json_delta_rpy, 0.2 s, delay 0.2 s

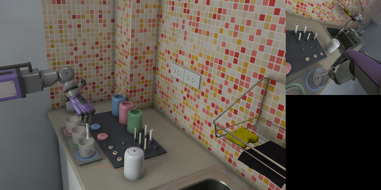R 563 -291 165, -1 4 -100, 11 -99 -4, 0, tips 15 38 122, 16 61 122, 7 32 73, -8 29 67, -17 31 59. Base. Camera -36 -1105 746, 70 59 -40, 66 -75 5

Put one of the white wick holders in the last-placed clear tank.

{"arm": {"position": {"x": 0.1, "y": -0.5, "z": -20.7}}}
